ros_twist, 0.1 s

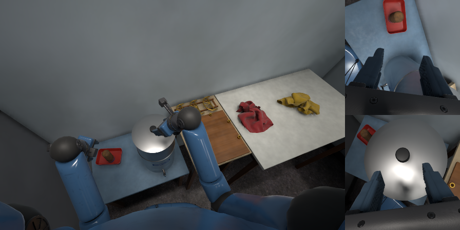R 456 28 471, 37 43 -82, 76 -65 0, 62. L 380 325 429, 37 14 -92, 90 -29 32, 58. Base. Camera 102 -3 1070, 57 -3 -82, -5 -100 0

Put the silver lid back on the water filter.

finished: true
